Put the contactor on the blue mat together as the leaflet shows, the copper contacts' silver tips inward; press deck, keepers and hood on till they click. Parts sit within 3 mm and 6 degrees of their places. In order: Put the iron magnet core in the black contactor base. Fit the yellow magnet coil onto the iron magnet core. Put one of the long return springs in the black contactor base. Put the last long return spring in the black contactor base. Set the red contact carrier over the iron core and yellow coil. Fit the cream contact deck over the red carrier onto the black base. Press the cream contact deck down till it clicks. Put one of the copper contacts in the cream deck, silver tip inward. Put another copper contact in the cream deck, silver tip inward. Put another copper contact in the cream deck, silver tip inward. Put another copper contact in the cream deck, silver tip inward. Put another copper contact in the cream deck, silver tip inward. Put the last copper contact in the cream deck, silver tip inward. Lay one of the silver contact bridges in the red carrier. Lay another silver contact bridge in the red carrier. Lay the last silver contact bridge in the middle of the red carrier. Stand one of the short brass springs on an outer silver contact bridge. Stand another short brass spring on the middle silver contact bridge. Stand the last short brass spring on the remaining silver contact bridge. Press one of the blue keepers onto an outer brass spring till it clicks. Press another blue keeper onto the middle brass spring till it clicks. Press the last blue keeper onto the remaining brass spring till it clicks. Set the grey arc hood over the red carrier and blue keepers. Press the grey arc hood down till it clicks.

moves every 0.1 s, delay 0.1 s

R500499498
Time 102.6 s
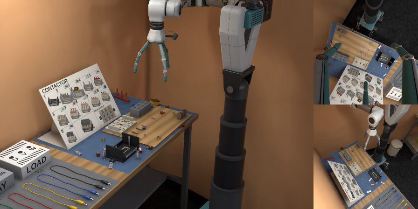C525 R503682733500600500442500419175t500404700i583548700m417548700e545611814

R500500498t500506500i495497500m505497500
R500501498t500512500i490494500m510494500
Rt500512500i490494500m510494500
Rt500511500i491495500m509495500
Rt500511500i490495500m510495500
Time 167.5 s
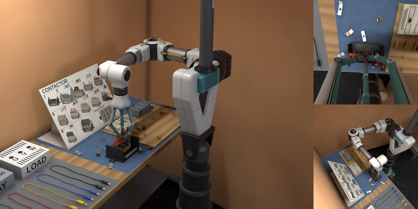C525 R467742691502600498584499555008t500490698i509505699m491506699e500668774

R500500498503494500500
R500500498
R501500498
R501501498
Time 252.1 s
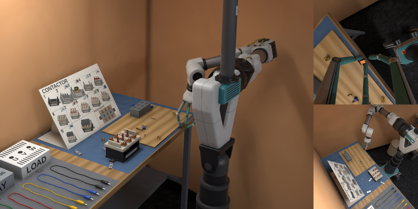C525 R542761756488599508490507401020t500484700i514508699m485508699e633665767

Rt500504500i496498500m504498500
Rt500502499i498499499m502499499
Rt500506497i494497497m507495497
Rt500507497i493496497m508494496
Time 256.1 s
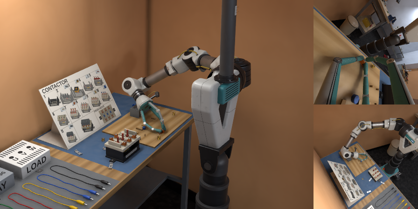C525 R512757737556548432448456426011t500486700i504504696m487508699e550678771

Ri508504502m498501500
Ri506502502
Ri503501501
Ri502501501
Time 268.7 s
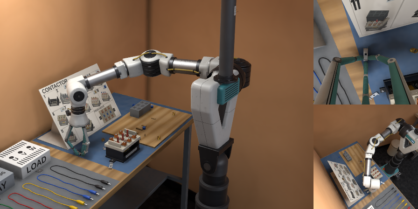C525 R420762685500600500597500525011t500487699i510507700m491505700e499668723

Rt500499500i500499500m505497500
Rt500504498i494496497m506497497
Rt500507497i490493495m509495495
Ri490494496
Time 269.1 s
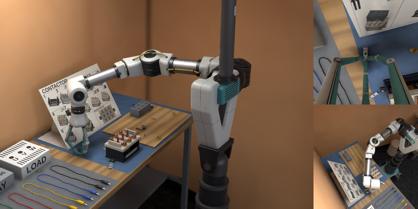C525 R420762685500600500597500525006t500489698i508505699m494504699e499668723

Rt500506498i490494496m509495496
Rt500507498i489493495m511494495
Rt500508498i487492495m512493495
Rt500509497i486492494m513493494
hold
Rt500510497i485491494m515492494
R501498499i484490493m515492493
R501488499501498500500t500511496
R501476499501497500500m516492493
R501459498500495500500t500512496
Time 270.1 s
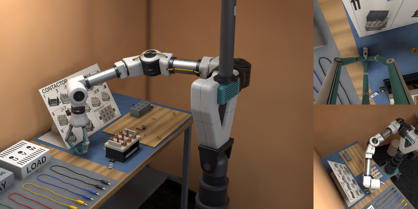C525 R420761685500600500597500526005t500489698i507505699m494503699e499667723

R503448498500495500500i484489493e503470505
R510446498500494500500t500508498i488491495m512494495e507468511
R520452497500494500500e511469517
R534463495500493499500t500509497e517472524
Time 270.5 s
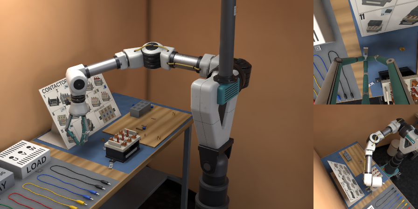C525 R421746685500600500595500531004t500490698i507505699m494503699e500658725

R546471494500494499500i487492495m512495495
R558478492500494499500
R566481491500494499500t500510496i486491493m514494494
R570483490499494499500t500512495i484489492m516492493
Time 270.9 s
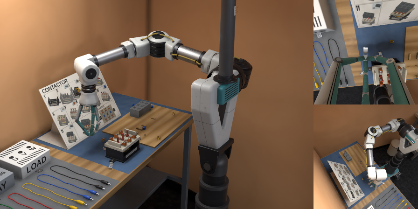C525 R435735684500600500592500538004t500490699i507505699m494503699e507648735

R568485490499494499500t500513495i482488491m518491492
R560491492500494499500
R548499493500494499500
R533509495500494499500
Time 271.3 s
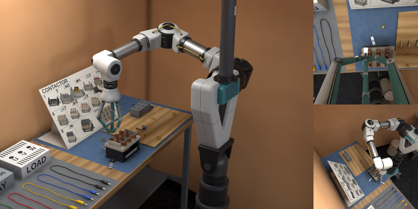C525 R460730681499600500589501546004t500490698i507505699m494503699e519641748

R519516496500494499500
R509514497
R503508498500498499500
R501502498500499499500
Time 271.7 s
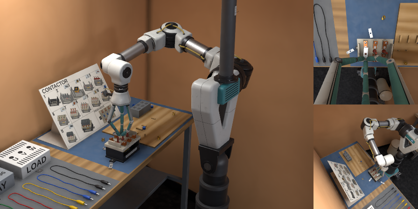C525 R466734681499600500586501551004t500490698i507505699m494503699e520643749

hold
hold
R501500498503498503500
R502501498505497506500
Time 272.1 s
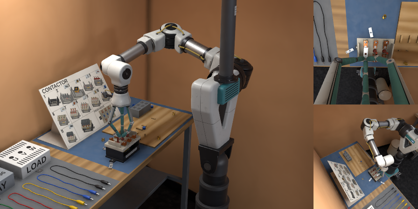C525 R466735680500600500586500552004t500490698i507505699m494503699e519644749

R502501498504497506500
R502501498503498504500i483487491m518492492
R500501499501499502500
R500502499
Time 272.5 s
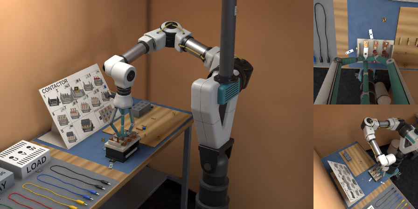C525 R467735681494600504584503554004t500490698i507505699m494503699e519642749

R500503499
R501504499
hold
hold
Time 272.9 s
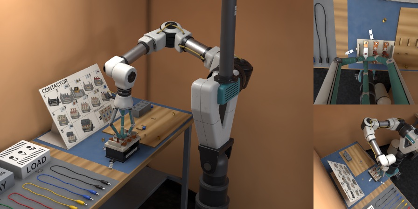C525 R466737681494600504584503555004t500490698i507505699m495503699e519642749

hold
R500503498
R500506498
R500509498
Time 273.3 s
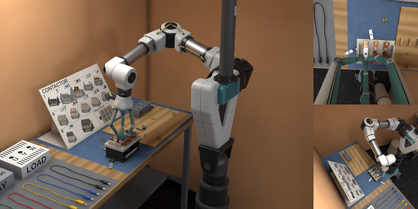C525 R467738681494600504584503555004t500490698i507505699m495503699e519643749

R500510499e499504500
R500508499i483486491m517493493
R500505499
hold
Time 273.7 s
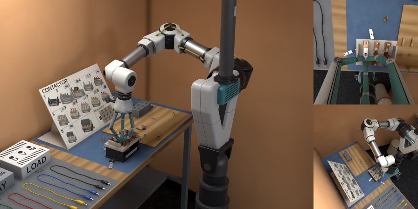C525 R466741681494600504584503555004t500490698i507505699m495503699e519644748

R501501498t500509497i488489494m511496496
hold
Rt500510497i487489494m512496496
Rt500512496i485488492m514494494
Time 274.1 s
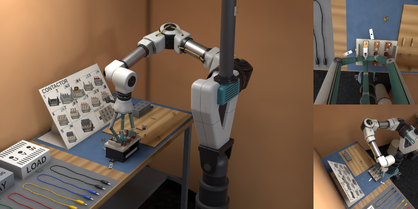C525 R466741681494600504584503554004t500489698i508505699m495503699e518644748

Rt500513495i483487491m515493493
Rt500507498i491493496m508497497
Rt500501500i500500501m500500501
Rt500499500i501501500m499501500
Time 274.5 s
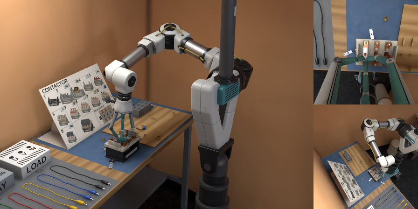C525 R466741681494600504584503554005t500489699i509504699m495503698e518644748

Rt500498500i501501500m498501500
Rt500497500i501502499m497502500
hold
hold
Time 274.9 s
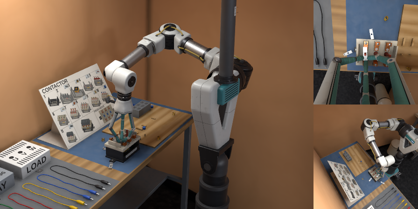C525 R466741681494600504584503554009t500486699i511506699m495503697e518644748

Rm496503502
R500493499m495503502
R500483499m494503502
R498476495500494499500m494503502
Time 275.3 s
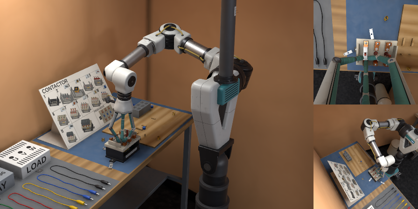C525 R467740681494600504584503555012t500485699i511507699m491506699e519643748

R495475488500484499500t500501500i502501500m496502500
R488485475500475498500t500496500i506503500m494503500
R481498461501470497500m495503500
R476513452501468497500
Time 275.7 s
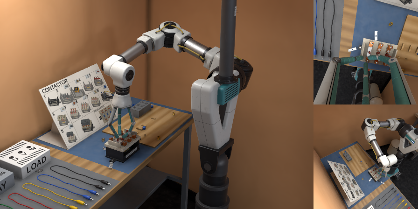C525 R464734676495600503572502569020t500483699i514509699m486508699e517641747

R476523450500468497500
R480534458500468498500
R486543470499469498500t500499500e478531474
R492546482499468498500
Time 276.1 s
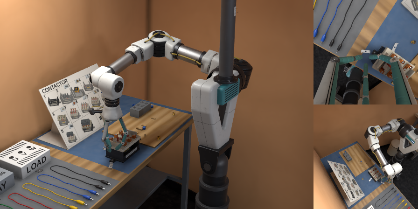C525 R457742660498600502541499591025t500481699i516510699m484510699e506648733

R496542491498468498500
R499531497499474499500
R500517499499484500500
hold
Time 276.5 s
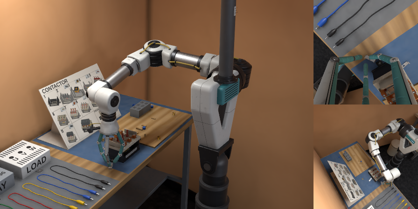C525 R455756658500600500508500600026t500481699i516510699m484510699e502658729

hold
hold
hold
R500507499
R500514500
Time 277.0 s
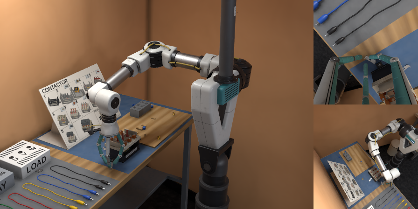C525 R456757657500600500505500600026t500481699i516510699m484510699e502659729

R500516500
R499511499
hold
R500501498
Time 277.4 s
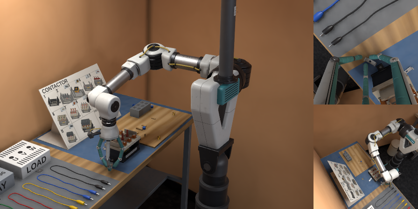C525 R455761658500600500505500600026t500481699i516510699m484510699e502662729

hold
Rt500503500i497498500m504497500
hold
Rt500503500i497498500
Rt500503500i497498500m504498500
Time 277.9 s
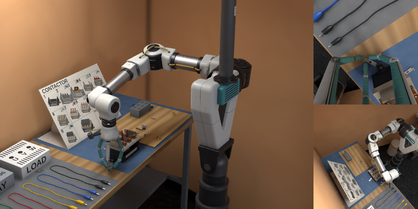C525 R455762658500600500505500600020t500483699i514508699m486508699e502662729

Rt500503500i497498500m504498500
Rt500503500i497498500m504498500
Rt500503501i501500500m500501500
Rt500503501i501501500m500501500
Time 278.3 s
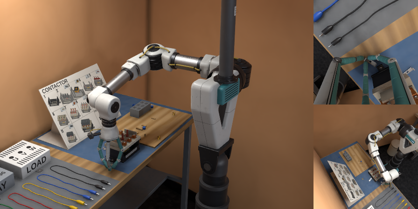C525 R455762658500600500505500600013t500488699i512506699m489506700e502662729

Rt500504500
Rt500505500
Rt500505500
Rt500505500
Rt500503499i496498499m504497499
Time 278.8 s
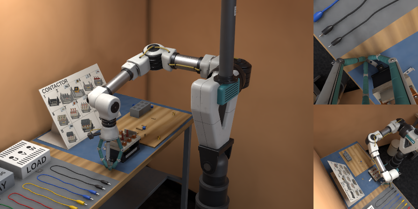C525 R455762658500600500505500600010t500494700i513507699m489507700e502662729

Rt500507497i489494496m511493496
Rt500512494i482490493m518489492
Rt500513494i482490493m518490492
Ri483490493
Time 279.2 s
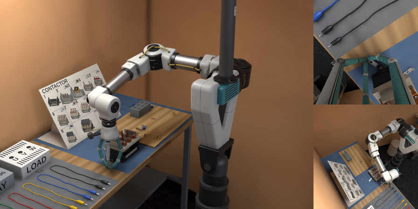C525 R455762658500600500505500600005t500496698i511506699m491505699e502662729

hold
hold
R500488499
R500474499500498500500
R500456499500490500500
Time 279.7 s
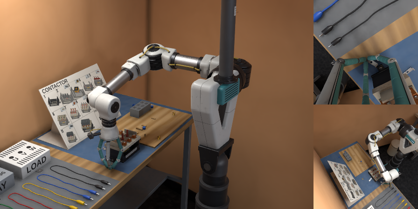C525 R455761658500600500505500600005t500496698i511506699m491505699e502662729

R501444499500482500500
R503441502500476500500
R505445507501474500500
R511456517501474500500
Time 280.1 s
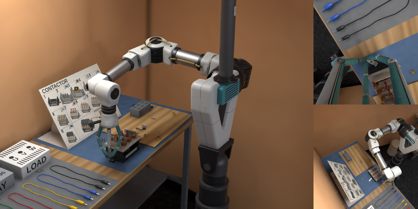C525 R455745658499600500488500599005t500496698i511506699m492506699e503653731

R516467527500474500500
R523480541500474499500t500511495i483489492m517489492
R529490552500473499500e538497546
R533495560500473499500e546498550
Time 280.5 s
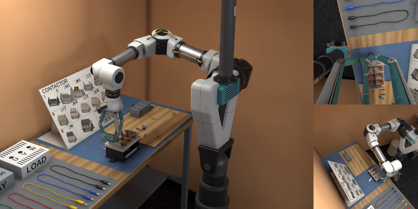C525 R460732666499600500459500591005t500496698i511506699m492505699e510648740

R535497562500473500500
R533499556501474499500
R528502547501474499500
R519508533501474499500
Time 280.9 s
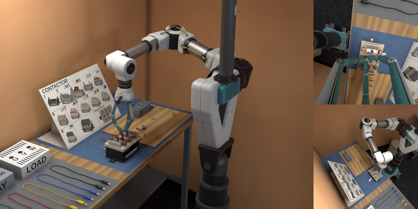C525 R472731689499600499430500571005t500496698i511505699m492505699e530648759

R511512520501475499500
R506511508500482499500
R502505502
R501501499501497500500i483490493m516489493
